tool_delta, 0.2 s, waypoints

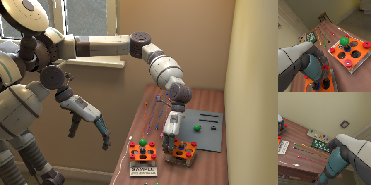R -170 741 1108, 0 100 0, 92 0 -40, 119, tips 21 -14 152, 30 130 154, 6 130 155. L 147 987 1404, -1 100 -1, 22 1 97, 11, tips 21 -43 152, 34 -75 154, 8 -74 154. Base. Camera 1059, 0 45 89, 100 -1 0

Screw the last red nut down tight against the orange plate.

R500500500 L500501499500500500489t501478492i497514495m500510496 B500500500
